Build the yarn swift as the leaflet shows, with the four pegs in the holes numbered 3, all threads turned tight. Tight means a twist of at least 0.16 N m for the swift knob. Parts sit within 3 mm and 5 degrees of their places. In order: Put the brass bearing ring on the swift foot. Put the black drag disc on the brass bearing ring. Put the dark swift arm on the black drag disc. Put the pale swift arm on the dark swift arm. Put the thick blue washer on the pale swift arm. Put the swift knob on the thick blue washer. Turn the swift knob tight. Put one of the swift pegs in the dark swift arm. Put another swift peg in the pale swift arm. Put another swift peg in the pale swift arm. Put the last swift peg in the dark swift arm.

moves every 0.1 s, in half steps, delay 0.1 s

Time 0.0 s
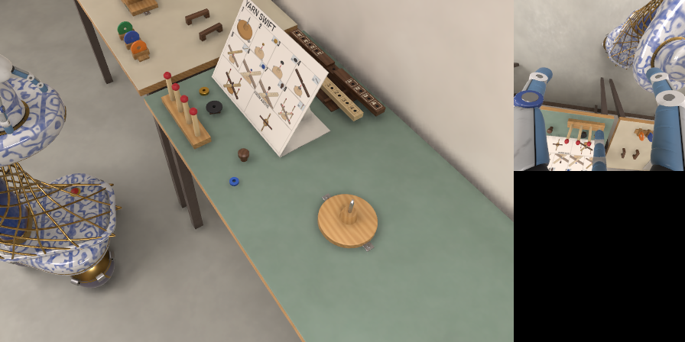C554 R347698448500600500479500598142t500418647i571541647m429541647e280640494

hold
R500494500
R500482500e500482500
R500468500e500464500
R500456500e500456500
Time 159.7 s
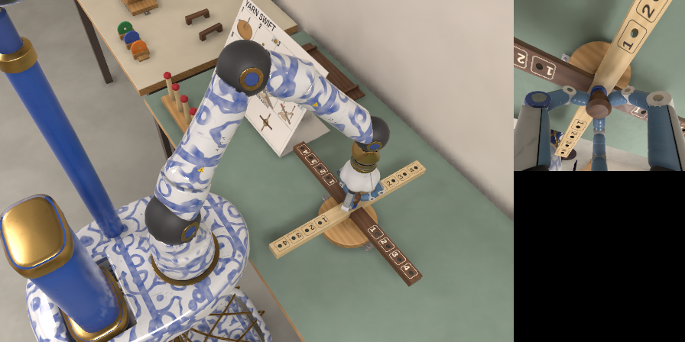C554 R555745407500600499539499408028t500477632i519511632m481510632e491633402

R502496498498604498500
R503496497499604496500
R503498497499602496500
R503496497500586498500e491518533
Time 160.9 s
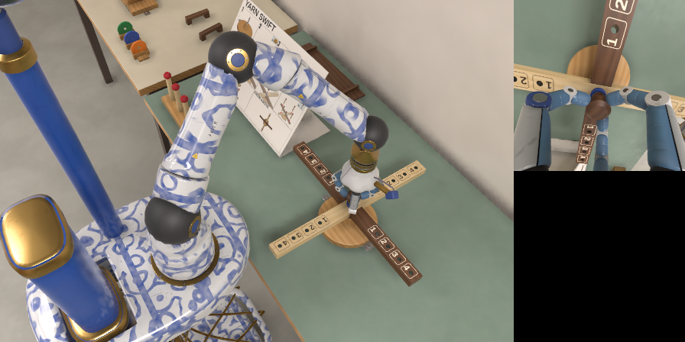C554 R555745407501600499402501480028t500478631i518508631m483516632e486641418

R504498501500514500500i491500495m507483492
hold
hold
R502500500t500507496i492499497m506482492
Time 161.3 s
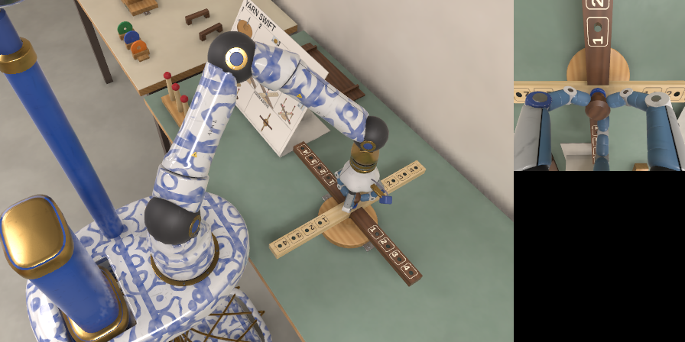C554 R555745407501600499400501497028t500478631i516511631m483517632e486642420

hold
Ri493499497m506481491
hold
Rt500506497i496499498m507490494
Rt500502499i499500500m502496499
Rt500499500i501500500m500501500
Rt500498500i501500500m498500500
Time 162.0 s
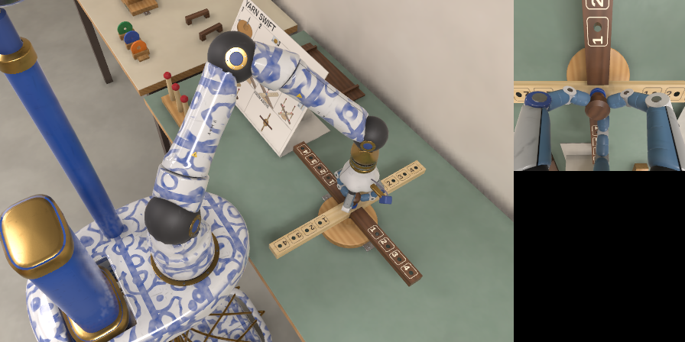C554 R555744407501600499400501497031t500476631i516512631m482519633e486642420

Rt500498500i501500500m498500500
Rt500497500i502501500m497499500
Rt500495500i507503500m495500499
Ri509503500m494499499
Rt500497501i507502501m494497499
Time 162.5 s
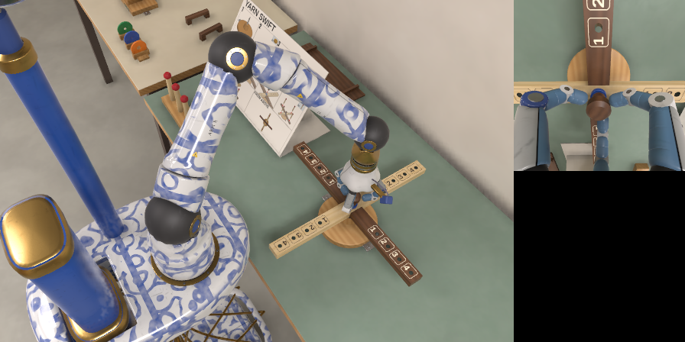C554 R555745407501600499400501497038t500472631i520514631m478518633e486642420

R498500500m497497500
hold
hold
R500496500
R502484500
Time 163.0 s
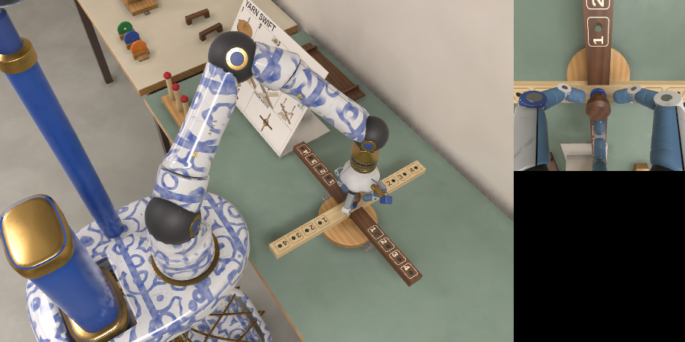C554 R555745407500600499400500497044t500470632i525515632m474515632e486642420

R502470502500498500500t500503500i498498500m502498500
R500460502500492500500m502498499
R495456505500486500500t500506498i494496497m506496497
R479462517500476500500t500501500i499500500m501500500
